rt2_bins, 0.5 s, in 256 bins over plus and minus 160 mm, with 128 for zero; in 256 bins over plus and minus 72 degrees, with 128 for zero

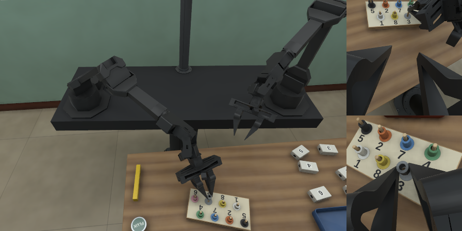R 516 45 855, 60 31 -74, 45 -89 0, 14. L 362 161 967, 59 -39 -71, -55 -83 0, 34. Camera 791 -69 1525, -68 1 -73, 1 100 0

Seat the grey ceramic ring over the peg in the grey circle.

0 128 127 108 127 129 128 240 128 128 128 128 128 128 124
